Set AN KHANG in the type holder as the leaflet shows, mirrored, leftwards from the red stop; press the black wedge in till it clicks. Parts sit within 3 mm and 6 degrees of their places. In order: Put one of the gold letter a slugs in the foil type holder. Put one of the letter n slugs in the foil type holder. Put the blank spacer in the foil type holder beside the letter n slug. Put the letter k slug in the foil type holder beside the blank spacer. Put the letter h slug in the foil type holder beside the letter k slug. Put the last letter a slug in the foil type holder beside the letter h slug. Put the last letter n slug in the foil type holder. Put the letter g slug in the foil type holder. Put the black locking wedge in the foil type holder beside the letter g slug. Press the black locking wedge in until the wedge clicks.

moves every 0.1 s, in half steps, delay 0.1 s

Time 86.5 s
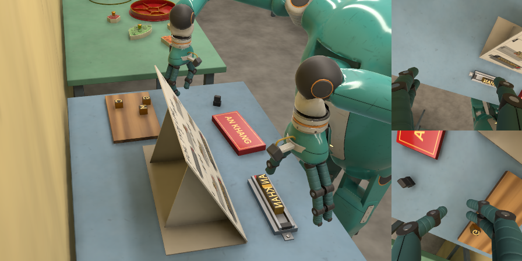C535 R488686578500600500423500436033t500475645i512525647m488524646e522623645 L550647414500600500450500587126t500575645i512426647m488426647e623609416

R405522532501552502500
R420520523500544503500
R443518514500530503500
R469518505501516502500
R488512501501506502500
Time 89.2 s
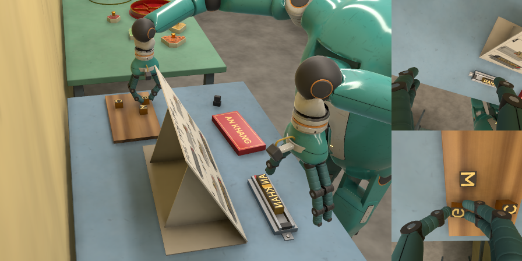C535 R465700585500600500404500472018t500483644i512516645m488520646e518632638 L550647414500600500450500587126t500575645i512426647m488426647e623609416

R506466498t500507498i500497500
R510454497m500489497
R527460490t500507498m500488496
R548476485
R572492477t500508498
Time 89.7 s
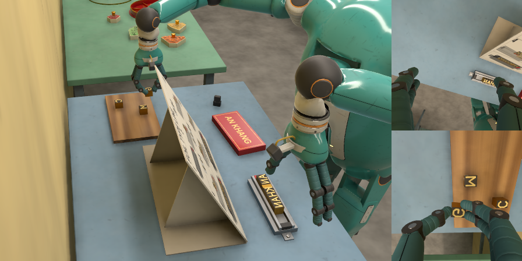C535 R471691583500600500404500472016t500484644i512514645m488520646e519628641 L550647414500600500450500587126t500575645i512426647m488426647e623609416

R593498468
R606500459
R608498452
R610500443
R608502437499502498500
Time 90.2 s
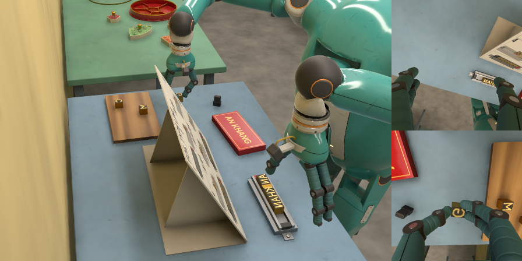C535 R503691569499600500404499472016t500484645i512514645m488520646e521627643 L550647414500600500450500587126t500575645i512426647m488426647e623609417

R601502432e474524457
R597500426
R590498416
R583500410t500509497i500499500m500487496
R576500404
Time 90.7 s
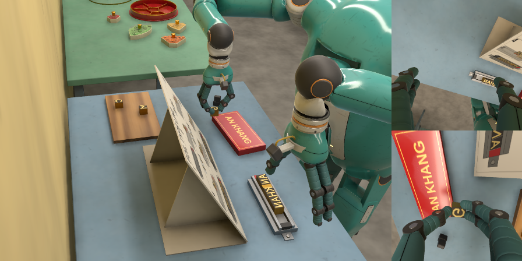C535 R526691550500600500404500473016t500484645i512514645m488520646e512637624 L550647414500600500450500587126t500575645i512426647m488426647e623609417

R570500398
R562500394500502500500e484526364
R555500389e488496363
R549498386e499488368
R543498385e513498375
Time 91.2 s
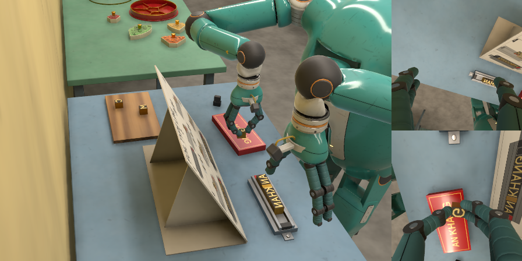C535 R544691518500600501404500474016t500484645i512514645m488520646e508642587 L550647414500600500450500587126t500575645i512426647m488426647e623609416

R538500384e525502381
R532500381497502500500e534498387
R530500380e541494392
R527498380
R523498378
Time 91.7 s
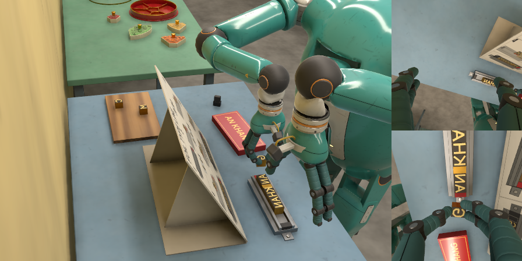C535 R552691489500600501403500475016t500484645i512514645m488520646e519641555 L550647414500600500450500587126t500575645i512426647m488426647e623609416

R521498379
R519500386
R517500394
R514504413497500500500
R509514434
